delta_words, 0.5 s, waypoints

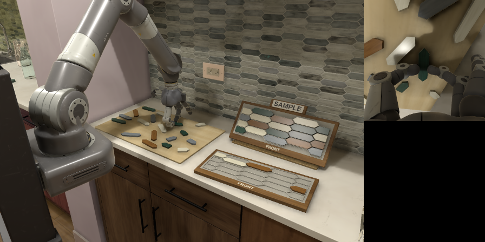R -55 598 1245, 2 100 5, 42 -5 91, 16, tips 0 -23 158, 30 114 165, 0 17 160, -30 115 165. Base. Camera 620, -1 43 90, 100 3 0

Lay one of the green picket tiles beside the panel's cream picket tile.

R right 26 up 27 near 35 cw 21 close 15t500502499i500497502m500496498r500496503 B500500500
